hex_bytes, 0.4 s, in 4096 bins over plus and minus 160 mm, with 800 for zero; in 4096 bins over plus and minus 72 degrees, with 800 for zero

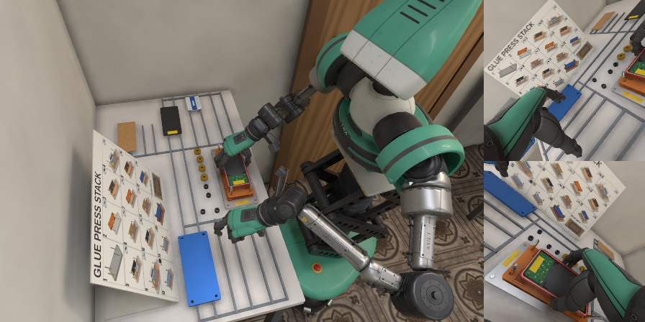R 30 887 679, -1 100 -1, -97 -1 -26, 69, tips 15 4 125, 24 88 126, 6 88 125, -10 43 56, -22 41 51. L 49 829 412, 1 100 1, 100 -1 -7, 96, tips 15 9 124, 24 -102 125, 7 -102 125, -10 -40 66, -21 -39 60. Base. Camera 948, 5 78 62, 100 -6 0

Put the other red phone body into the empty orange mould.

7FC8058887F37F18006EB7EC8017FE800800800800800800800800800800800800800800800800800800000800800800800800800800800800800800800800800800800800800
